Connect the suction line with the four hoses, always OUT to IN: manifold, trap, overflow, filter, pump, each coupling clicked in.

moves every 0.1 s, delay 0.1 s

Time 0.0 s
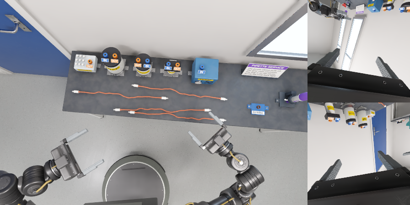C580 R549717266433507574426505433110e608762182 L450678244585507552448508585110e335694223

hold
R500499500 L500499500
R500496500e500496500 L500496500e500496500
R500491500e500491500 L500491500e500491500
R500486500e500486500 L500486500e500486500
R500483500e500483500 L500483499e500483500
R500479500e501479500 L500479499e500480500
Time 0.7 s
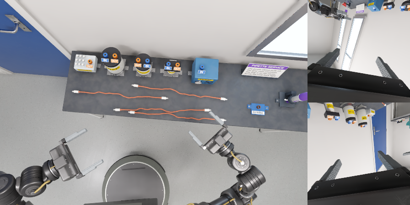C580 R549713267433507574426505433110e608757182 L450674244585507552448508585110e335688223

R500475499e502476501 L500475500e500477499
R500475499e502476501 L500475500e500477499
R500478500e500479501 L499478500e500479500
R500479500e500479500 L499479500e500479500
R500478500e500478500 L500478500e500478500
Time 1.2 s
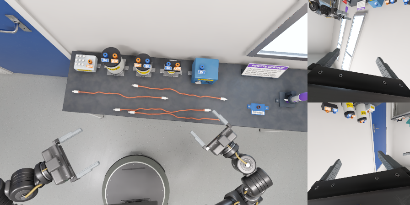C580 R549700266433507574426505433110e608745183 L450661244585507552448508585110e335677223

R500479500e500480500 L500480499e500479500
R500479500e500479500 L500479499e500479500
R500480500e499480500 L500480500e500480500
R499478500e500479500 L500478500e500479500
R499478500e500479500 L500479500e500479500
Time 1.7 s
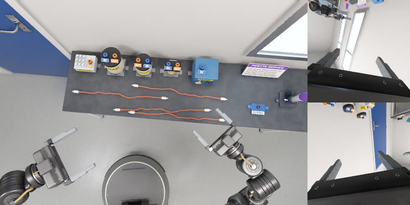C580 R549690266433507574426505433110e608734183 L450651244585507552448508585110e335666223

R500479500e500479500 L500479500e500479500
R500481499e499481499 L500480500e500480500
R500480500e499480499 L500480500e500480500
R500478500e500478500 L500478500e500478500
R500478500e500478500 L500478500e500478500
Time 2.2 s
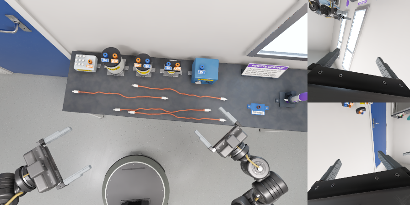C580 R549678267433507574426505433110e608724183 L450639244585507552448508585110e335655223

R500477500e500477500 L500477500e500477500
R500477500e500477500 L500477499e500478500
R500478500e500479500 L500478499e500479500
R500480500e499480500 L500480500e500480500
R500479500e499480500 L500480500e500479500
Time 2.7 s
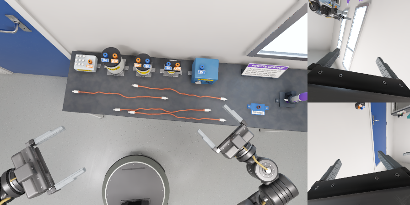C580 R549667267433507574426505433110e608712183 L450628244585507552448508585110e336644223

R500477500e500478500 L499478500e500478500
R500477499e500478500 L499477500e500478500
R500478499e500478500 L500477500e500478500
R500479500e500479500 L500478500e500478500
R500479500e500478500 L500478500e500478500
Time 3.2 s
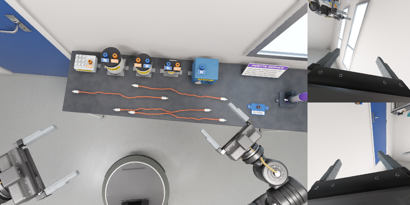C580 R549656266433507574426505433110e608701183 L450617244585507552448508585110e335633223

R500478500e500478500 L500479500e500479500
R499479500e500479500 L500479500e500479500
R499481500e499481499 L500481499e500480500
R500485500e497484498 L500484499e499483501
R500489500e497489498 L500489500e499488501
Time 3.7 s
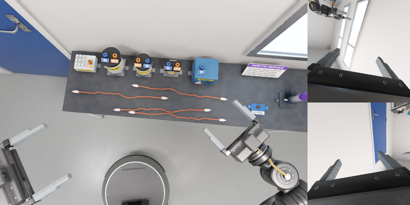C580 R549645266433507574426505433110e608691183 L450606244585507552448508585110e335622223

R500493500 L500494501
hold
R500499500
hold
hold
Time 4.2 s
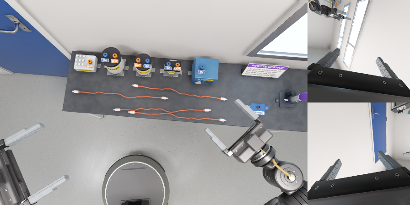C580 R549644267433507574426505433110e608689182 L450605244585507552448508585110e335621224

L499499499
B508500497
B522500492
B539499486
B550499481
B556499480
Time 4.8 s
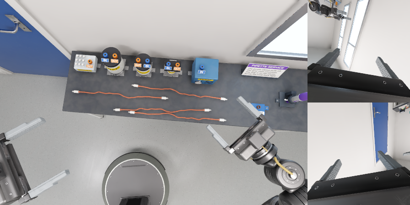C580 R552643272435507576424505435110e608689191 L452604253587507550450507586110e337621241

B553499482
B544499485
B527500490
B511500497
hold
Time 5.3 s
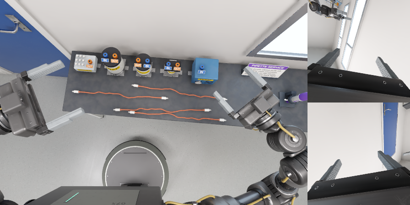C580 R558645293439507579421504439110e609689203 L458606279589507545455508589110e341621266

hold
hold
hold
hold
hold
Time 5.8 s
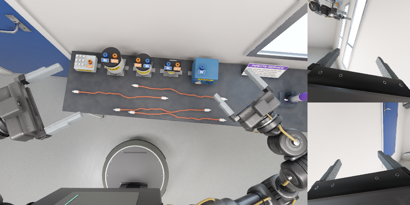C580 R558644292439507579421505439110e609689203 L457605277589507545455508589110e341621265

hold
hold
hold
R501508511498503499460 L497510514497500500460
R503516523496505497460 L493521528494500500460
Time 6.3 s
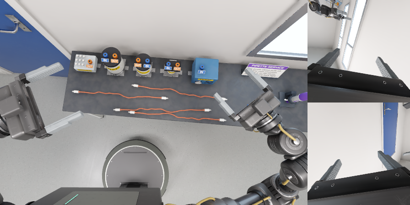C580 R558645292440508580420505440110e609689203 L457606278589508545455509589110e341623265

R504523532494508496460 L488533541491499500460
R503527537493510495460 L485539547490498500460
R502531538493512495460 L483544549490496501460
R503534537492513495463 L482547549490494501460
R503536536492513496500 L483548546490492501473
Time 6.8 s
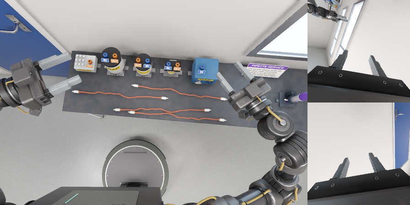C580 R559657308454520586412505452045e610686210 L451624299587515546451522585050e336645265

R501539535491514496500e489506528 L482551546490490502500
R499541534491515496500 L480553544491487502500
R497542531491516496500 L478555542492485502500
R495544528491517496500 L477557538492483502500e499523494
R493546525491518497500 L476558535492481503500
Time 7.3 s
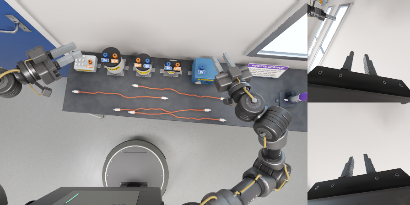C580 R559678326479537590403505475030e602691225 L441651321575526560434533568030e335659262

R491547522491519498500 L475559531493478503500
R489549518491520499500 L475561527494476503500
R487551514491520499500e460527523 L474563523494474504500
R485552511491521500500 L472564519494472504500
R483552507492522501500 L471564514494470504500
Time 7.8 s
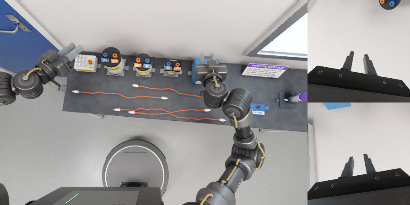C580 R554705336513553584401507511030e585703237 L426686337540540582410534527030e338674260

R481553503492523501500 L471566509494469504500
R481554497493524502500 L471565504494468505500
R479554493494525502500 L471566500493467505500
R478553490495525502500 L471565496493466505500
R476551488495525503500 L472563492493466504500
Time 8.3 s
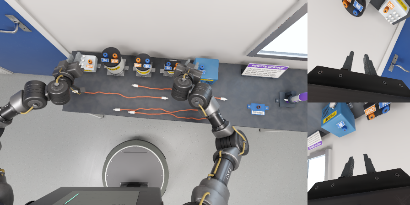C580 R545730335541562567412507547030e573705247 L413716339494551586407527477030e349689259

R475551483496526504500 L473562488493466503500
R474550480498526504500 L474561484492467503500
R473550477499527504500 L475561481491467502500
R472550474499528504500 L476562478491466501500
R471549471499529503500 L477562476491467500500
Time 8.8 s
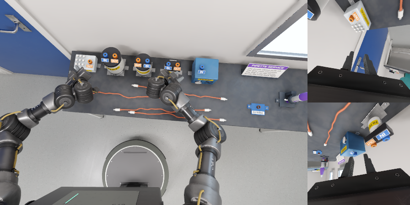C580 R532756326562568540443505582030e550712252 L399749332446560559435515426030e367705257

R470548469500530503500 L478561475491467500500
R471545469502529503500 L481558475492469498500
R473541469502527502500 L484552476493473497500
R479533474502522501500 L488541480494479497500
R484524480502516501500 L492529485496484498500
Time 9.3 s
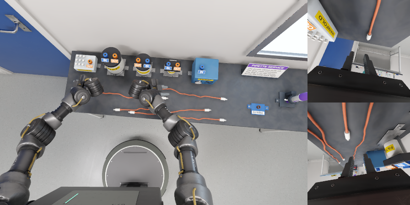C580 R517779311571570507489502599030e525716252 L388778320427567515482502402030e386714254

R492512489501509501500 L497516492498491499500
R497504496
hold
hold
hold
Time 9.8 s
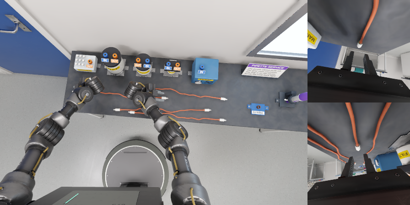C580 R514784307571571499501500600030e521716251 L387784317427568505493500400030e390714254

hold
R500504501 L500504500
R501508501 L500508501
R501511501 L500511501500501499500
R502513501501499500500 L499511501
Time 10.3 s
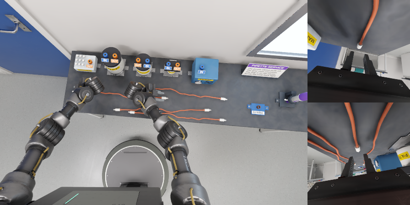C580 R514787307571571499501500600030e519716252 L387787317427568505493500400030e391714255

R502514501 L499513500
R501513501500499500500 L499513501
R501511501 L499512501
R502510500 L499510500
hold
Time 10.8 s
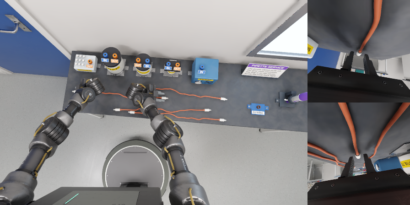C580 R515793308571571500499500600030e514714253 L386793317427569505493500400030e397713256

R500502500
hold
hold
R500500500500500500470 L500500500500500500470
hold
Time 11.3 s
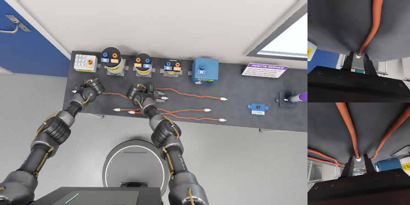C580 R515794308571571501499500600030e514714253 L386794317428569505492500400030e397713256

L500500500
hold
R500498500 L500499500
R499493500501499500500 L501493500501500500500
R498486500 L502486500503500500500
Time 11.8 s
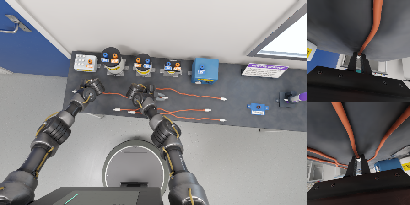C580 R515793308571571501499500600013e515714253 L386793317428569505492500400013e396713256

R497480501503497500500 L503480501507500499500
R496477502505495500500 L504477502511500498500
R496478502507493501500 L504478502514501497500
R497481502507493501500 L503481502514501497500
R499489501505495501500 L502489501509500498500
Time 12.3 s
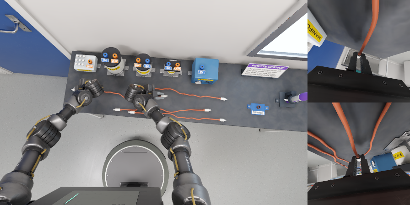C580 R513783309569571513491491599013e528718250 L388783318430569518492517402012e381716251

hold
R500500501 L500500500
L500500501
hold
hold
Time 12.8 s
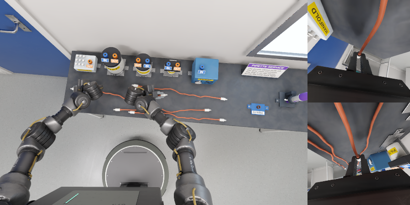C580 R513781309569571517488488599013e529718249 L388781318431569521492522403012e380716251

R504498505506498502500 L503498501507502498500
R509496510514497505500 L506496503515504495500
R514494515520497509500 L510494504520505490500
R515491515522497512500 L514493505523506486500
R515489515523497516500 L517492505523506482500
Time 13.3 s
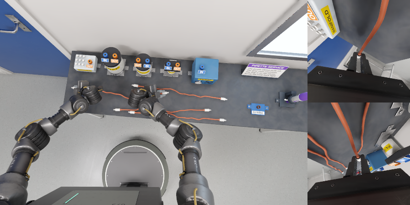C580 R517780314562571534486467594013e544717249 L391780320439569539491543410012e369714249

R514487513522498519500 L519491506522506479500
R512484512520499521500 L523489508519506475500
R510482510518501523500 L526488508516506473500e476494490
R508479507516503526500e540493482 L529485508513506471500
R506477503513505527500 L532484508510505470500
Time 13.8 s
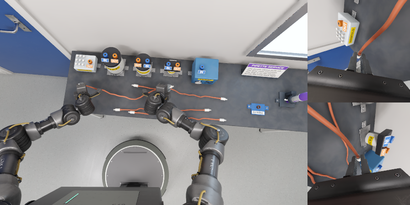C580 R523772320536571560504434575013e568711244 L403774323473569568508571430012e356710245

R503474500511507528500 L535481508505504469500
R499472499510509528500 L538478508501504469500e498512481
R495471498507511527500 L540476507498504471500e504509489
R492470497505513527500 L541475507495503472500e510507498
R487470495503514526500 L542474505492502475500
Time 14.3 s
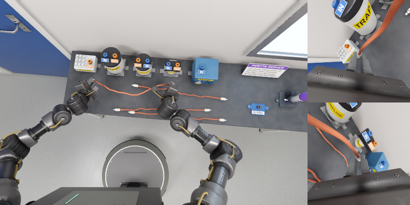C580 R523758319510571569548435559012e573719226 L422764327515569571540562432013e356715238

R484469494502516526500 L544471503489502477500
R480468494501518525500 L548467501488501480500
R476468493501519525500 L549464501487501482500
R470468494500520524500 L551462500486500484500
R468470494499521523500 L550462498485500486500
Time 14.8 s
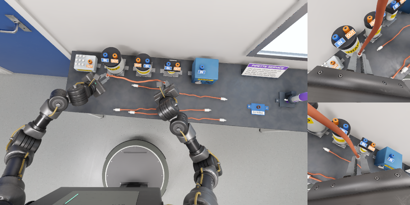C580 R513742316499571571586465536012e555729219 L445747328542570557556529423013e371715248

R467473495499520521500 L548464496486500489500
R470477496500517518500 L542467496488500492500
R475483497500513514500 L532474496491500495500
R480487497499509510500 L523480497493499496500
R487493497499505505500 L512489497
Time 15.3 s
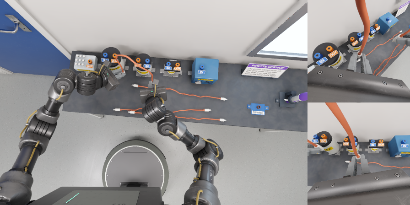C580 R497729314497571571600497506013e557722235 L467730326554573542560502420013e388707261

R494497498500502502500
R500499500
hold
L500500500
hold
